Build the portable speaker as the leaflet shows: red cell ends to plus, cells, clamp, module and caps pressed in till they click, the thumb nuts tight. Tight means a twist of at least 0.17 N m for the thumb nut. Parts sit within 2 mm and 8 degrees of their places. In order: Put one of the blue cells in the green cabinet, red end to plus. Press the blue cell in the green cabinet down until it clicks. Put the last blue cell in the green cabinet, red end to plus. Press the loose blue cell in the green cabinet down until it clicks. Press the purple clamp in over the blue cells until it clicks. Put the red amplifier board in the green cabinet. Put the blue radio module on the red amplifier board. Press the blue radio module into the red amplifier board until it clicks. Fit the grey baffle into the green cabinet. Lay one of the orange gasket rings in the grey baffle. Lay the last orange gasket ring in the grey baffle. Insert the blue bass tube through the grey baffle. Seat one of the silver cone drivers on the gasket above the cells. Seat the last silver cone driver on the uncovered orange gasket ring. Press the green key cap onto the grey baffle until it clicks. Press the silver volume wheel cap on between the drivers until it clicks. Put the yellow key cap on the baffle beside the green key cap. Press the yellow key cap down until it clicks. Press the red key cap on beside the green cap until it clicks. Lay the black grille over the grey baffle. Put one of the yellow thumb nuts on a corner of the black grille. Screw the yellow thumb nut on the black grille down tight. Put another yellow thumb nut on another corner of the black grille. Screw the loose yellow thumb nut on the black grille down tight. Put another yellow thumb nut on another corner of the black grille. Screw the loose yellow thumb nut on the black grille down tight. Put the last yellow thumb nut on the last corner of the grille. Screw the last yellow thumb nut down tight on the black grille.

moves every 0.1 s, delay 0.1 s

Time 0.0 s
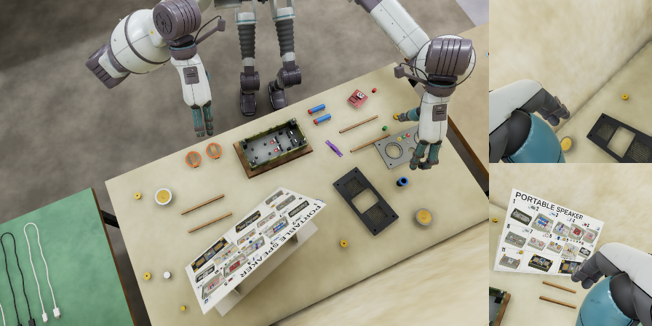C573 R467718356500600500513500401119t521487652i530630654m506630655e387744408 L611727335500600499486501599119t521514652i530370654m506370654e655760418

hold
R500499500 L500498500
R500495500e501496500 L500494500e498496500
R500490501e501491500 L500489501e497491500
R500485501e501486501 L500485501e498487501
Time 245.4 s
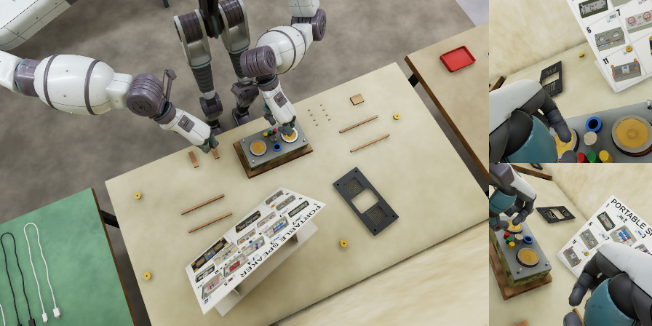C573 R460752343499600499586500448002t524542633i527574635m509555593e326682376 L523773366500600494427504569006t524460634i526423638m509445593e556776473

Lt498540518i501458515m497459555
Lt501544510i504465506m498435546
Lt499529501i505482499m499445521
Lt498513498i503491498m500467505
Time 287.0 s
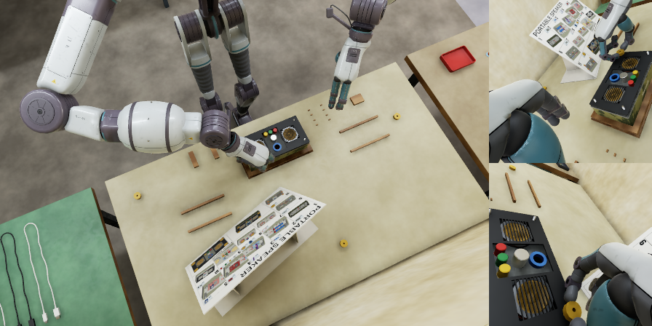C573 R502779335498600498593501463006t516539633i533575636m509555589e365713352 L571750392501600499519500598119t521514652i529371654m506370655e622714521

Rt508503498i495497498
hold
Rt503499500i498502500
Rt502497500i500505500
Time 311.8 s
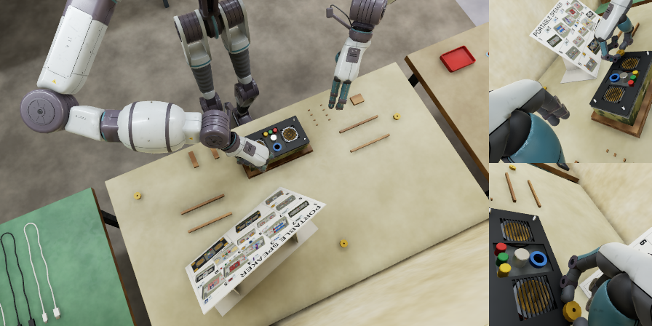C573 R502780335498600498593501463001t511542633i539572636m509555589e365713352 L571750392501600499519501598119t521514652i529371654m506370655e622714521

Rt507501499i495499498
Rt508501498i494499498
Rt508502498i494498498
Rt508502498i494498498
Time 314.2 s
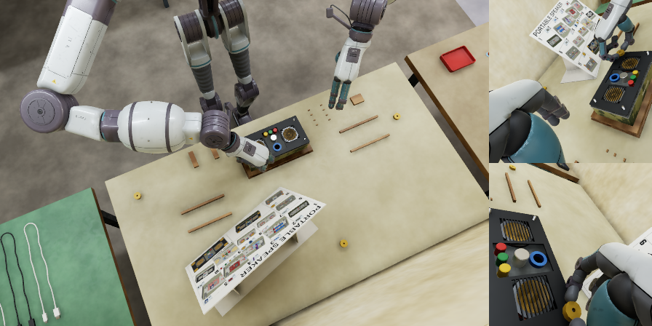C573 R502780335498600498593501463006t515539634i533576636m509555589e365713352 L571750392501600499519500598119t521514652i529371654m506370655e622714521

Rt508504498i496497498
Rt504499500i497501500
Rt502498500i499503500
Rt501497499i500505499
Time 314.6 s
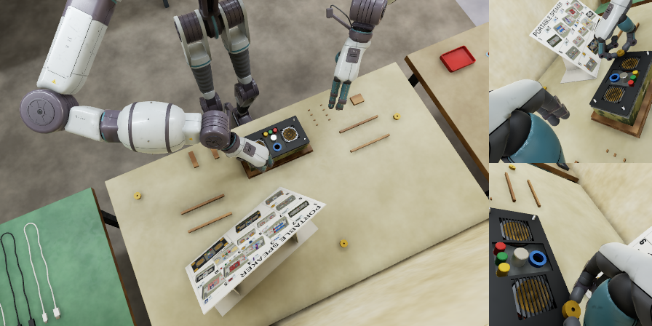C573 R502780335498600498593501463009t523537633i526578636m509555589e365713352 L570750392501600499519500598119t521514652i529371654m506370655e622714521

Rt499498499i503503499
Rt493500500i507501500
Rt488502500i512497500
Rt487505500i512494500
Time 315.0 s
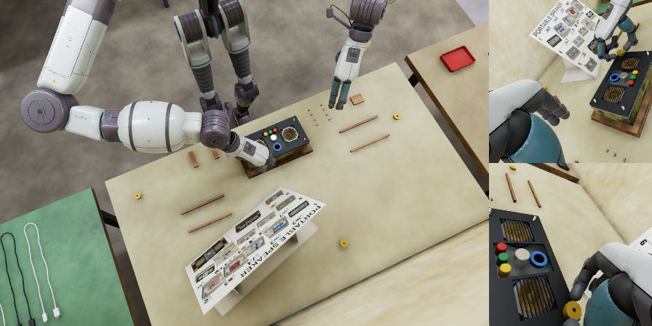C573 R502780335498600498593501463013t519535633i532581635m509555589e365713352 L571750392501600499519501598119t521514652i529371654m506370655e622714521

Rt492505500i508494500
Rt498506500i501494500
Rt503507499i497493499
Rt504507499i495493499
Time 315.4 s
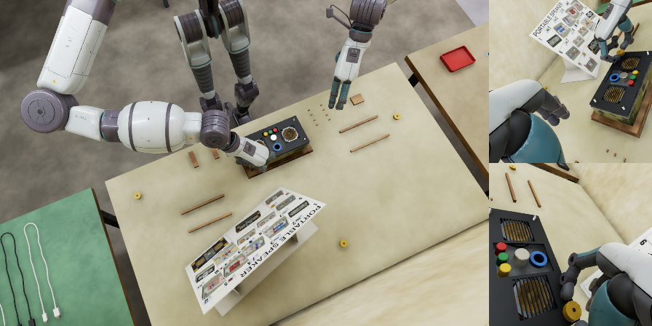C573 R502780335498600498593501463003t509541633i541574635m509555589e365713352 L571750392501600499519501598119t521514652i529371654m506370655e622714521

Rt505504500i497496499
Rt505502499i497498498
Rt506501499i496498498
Rt507501498i495499498
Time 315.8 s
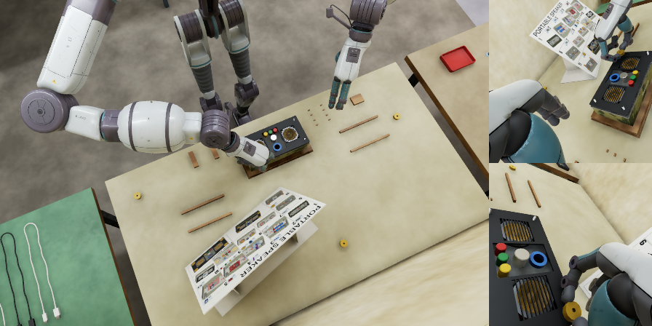C573 R502780335498600498593501463001t512542633i538573635m509555589e365713352 L571750392501600499519501598119t521514652i529371654m506370655e622714521

Rt508501499i494499499
Rt508502498i494498498
Rt508502498i494498498
Rt508503498
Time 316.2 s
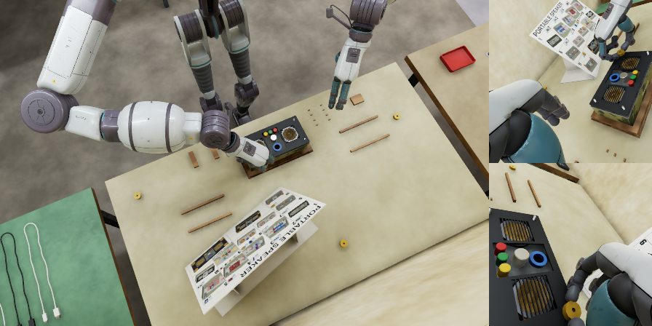C573 R502780335498600498593501463007t518538633i531576636m509555589e365713352 L571750392501600499519500598119t521514652i529371654m506370655e622714521

Ri497497498
Rt503499500i498502500
Rt502497500i500505500
R501500501t500497500
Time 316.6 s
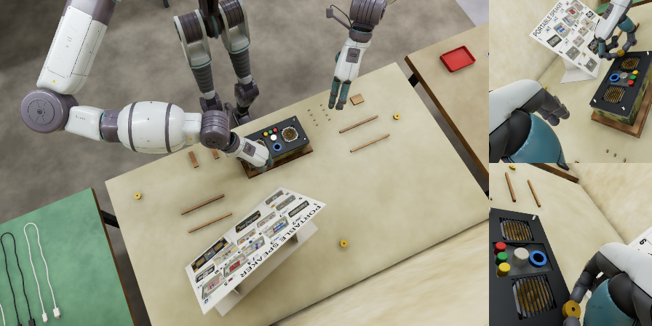C573 R502780335498600498593501463009t523537633i526578636m509555589e365713352 L570750392501600499519500598119t521514652i529371654m506370655e622714521

Rt495499500i505502500
Rt489501500i510498500
Rt487504500i513495500
Rt490505500i510494500
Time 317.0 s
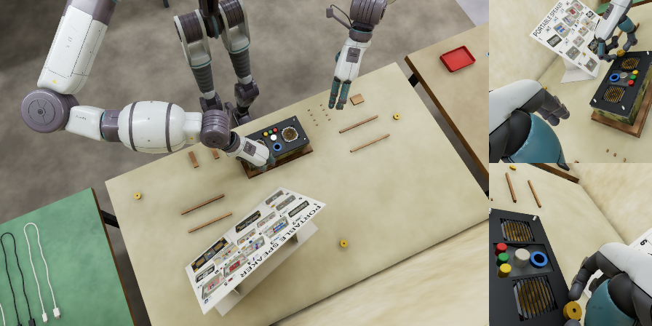C573 R502780335498600498593501463012t516535633i535580636m509555589e365713352 L571750392501600499519501598119t521514652i529371654m506370655e622714521

Rt496506500i504494500
Rt501506500i498493499
Rt504507499i495493498
Rt505505499
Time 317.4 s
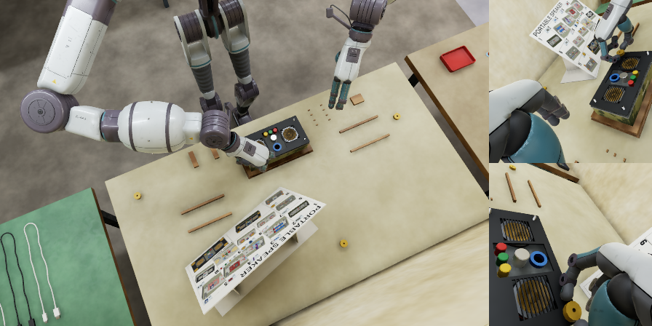C573 R502780335498600498593501463001t510542633i540572635m509555589e365713352 L571750392501600499519501598119t521514652i529371654m506370655e622714521

Rt505503499i497497499
Rt506502499i497498499
Rt506502498i495498498
Rt507501498i494499498
